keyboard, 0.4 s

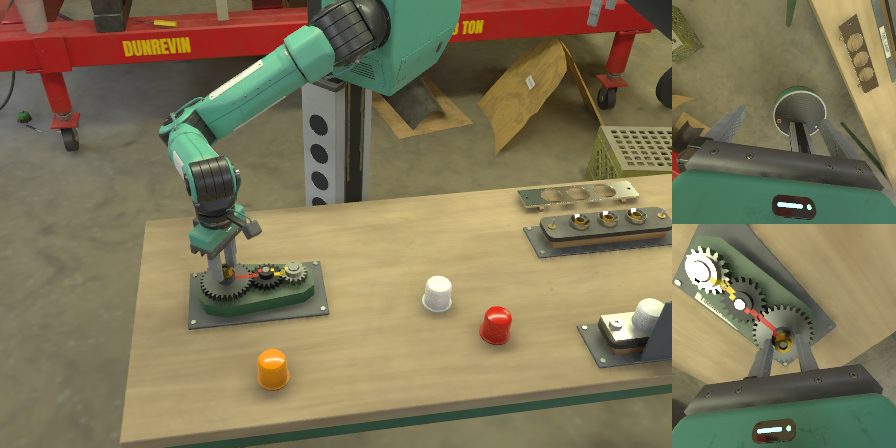R -216 881 914, 0 100 0, -47 0 -88, 33. L 625 629 1515, 0 100 0, -60 0 -80, 110. Base. Camera 966, 0 65 76, 100 0 0

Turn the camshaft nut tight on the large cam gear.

R> d1 w1 q50
